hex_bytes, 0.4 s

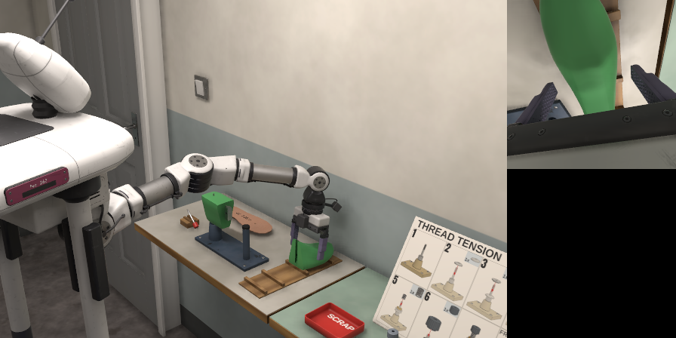R 151 931 1661, -12 99 -10, 61 -1 -79, 110. Base. Camera 991, 0 37 93, 100 1 0

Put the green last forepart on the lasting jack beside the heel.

8427FE96F7FD7A2805000800800800
